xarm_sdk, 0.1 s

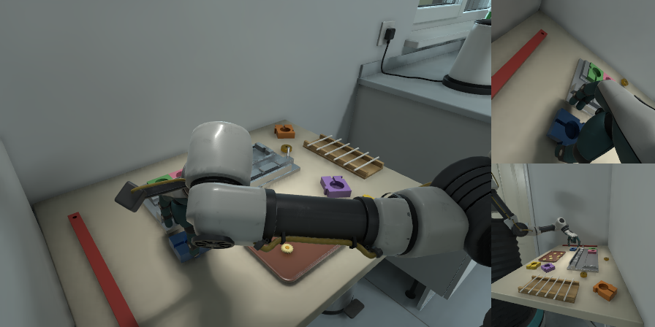R 530 -303 41, 0 0 -100, 53 -85 0, 66, tips 15 6 124, 24 88 125, 6 87 125, -10 40 66, -21 39 60. Base. Camera 447 88 425, -4 -85 -53, -100 4 2
arm.set_servo_cartesian([529.7, -303.4, 41.4, 180.0, -0.2, 32.0])
arm.set_gripper_position(587)
arm.move_thumb(14.8, 6.1, 124.3)
arm.move_index(23.7, 87.5, 125.2)
arm.move_middle(6.1, 87.3, 125.4)
arm.move_ring(-9.7, 39.8, 66.2)
arm.move_little(-21.5, 39.1, 59.6)
base.move(0.0, 0.0, 0.0)

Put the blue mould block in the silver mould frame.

arm.set_servo_cartesian([528.9, -304.2, 27.7, 180.0, -0.2, 32.0])
arm.set_gripper_position(505)
arm.move_thumb(14.8, 11.1, 124.3)
arm.move_index(23.7, 82.5, 125.2)
arm.move_middle(6.0, 82.3, 125.4)
arm.move_ring(-9.8, 39.8, 66.4)
arm.move_little(-21.5, 39.1, 59.4)
base.move(0.0, 0.2, 0.0)
